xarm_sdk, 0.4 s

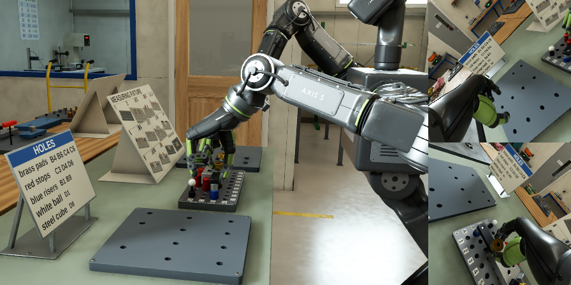R 449 65 85, 0 0 -100, 87 50 0, 24, tips 14 27 124, 24 66 125, 6 66 125, -10 43 56, -22 42 51. L 423 386 156, 0 0 -100, -99 17 0, 28, tips 15 -17 124, 15 -77 125, 6 -43 75, -10 -40 66, -22 -39 60. Base. Camera 296 1172 399, 14 -96 -22, -99 -15 2
right.set_servo_cartesian([448.9, 65.3, 85.3, -180.0, 0.0, 119.9])
right.set_gripper_position(216)
right.move_thumb(14.5, 26.9, 124.2)
right.move_index(23.8, 66.2, 125.5)
right.move_middle(6.0, 66.4, 125.0)
right.move_ring(-10.3, 42.7, 56.2)
right.move_little(-21.9, 41.8, 51.3)
left.set_servo_cartesian([422.9, 385.8, 156.3, -180.0, 0.1, -99.9])
left.set_gripper_position(249)
left.move_thumb(15.1, -17.0, 124.4)
left.move_index(15.4, -76.9, 125.2)
left.move_middle(6.2, -43.4, 74.5)
left.move_ring(-9.6, -40.3, 65.7)
left.move_little(-21.6, -39.3, 59.5)
base.move(0.0, 0.0, 0.0)

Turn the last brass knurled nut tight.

right.set_servo_cartesian([448.5, 66.5, 85.2, -179.9, 0.0, 103.1])
right.set_gripper_position(85)
right.move_thumb(16.5, 40.0, 121.1)
right.move_index(22.4, 58.9, 124.0)
right.move_middle(6.0, 59.3, 122.3)
right.move_ring(-10.7, 42.3, 55.7)
right.move_little(-21.3, 41.0, 51.6)
left.set_servo_cartesian([422.7, 385.6, 156.0, -180.0, 0.2, -99.9])
left.move_thumb(15.1, -16.6, 124.3)
left.move_index(15.5, -77.8, 124.8)
left.move_middle(6.2, -43.4, 74.6)
left.move_ring(-9.7, -40.2, 65.7)
left.move_little(-21.4, -39.4, 59.5)
base.move(0.0, -0.1, 0.0)
